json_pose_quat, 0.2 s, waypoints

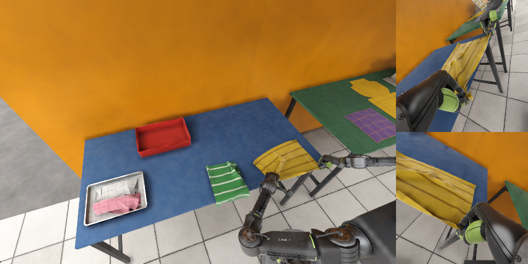R 434 -201 822, 1 22 -98, 100 0 1, 0, tips 15 38 124, 17 53 125, 7 45 62, -11 43 56, -22 42 50. L 428 152 821, 1 -22 -98, -70 70 -16, 0, tips 17 -36 125, 17 -51 126, 7 -45 63, -10 -43 56, -22 -42 51. Base. Camera 58 747 1909, 64 -20 -74, -31 -95 -2
{"right": {"position": [0.434, -0.201, 0.822], "rotation": [0.072, -0.701, -0.704, -0.082], "gripper": 0.000, "thumb": [0.015, 0.038, 0.124], "index": [0.017, 0.053, 0.125], "middle": [0.007, 0.045, 0.062], "ring": [-0.011, 0.043, 0.056], "little": [-0.022, 0.042, 0.050]}, "left": {"position": [0.428, 0.152, 0.821], "rotation": [0.035, 0.376, -0.920, 0.104], "gripper": 0.000, "thumb": [0.017, -0.036, 0.125], "index": [0.017, -0.051, 0.126], "middle": [0.007, -0.045, 0.063], "ring": [-0.010, -0.043, 0.056], "little": [-0.022, -0.042, 0.051]}, "base": [0.000, 0.000, 0.000]}

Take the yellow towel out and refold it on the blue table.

{"right": {"position": [0.428, -0.202, 0.821], "rotation": [0.076, -0.702, -0.704, -0.078], "thumb": [0.016, 0.050, 0.120], "index": [0.018, 0.043, 0.121], "middle": [0.007, 0.045, 0.063]}, "left": {"position": [0.422, 0.152, 0.820], "rotation": [0.042, 0.377, -0.920, 0.102], "thumb": [0.019, -0.066, 0.111], "index": [0.023, -0.022, 0.111], "little": [-0.021, -0.042, 0.051]}}
